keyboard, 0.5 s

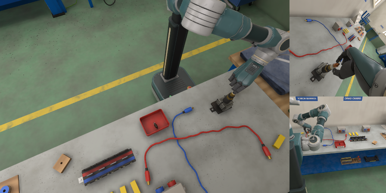R 393 604 340, -1 100 0, -71 -1 -70, 12, tips 16 28 124, 15 66 125, 6 44 74, -10 40 66, -21 39 59. Base. Camera 1608, -3 89 46, 100 3 0

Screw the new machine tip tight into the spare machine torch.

> d3 s4 q59
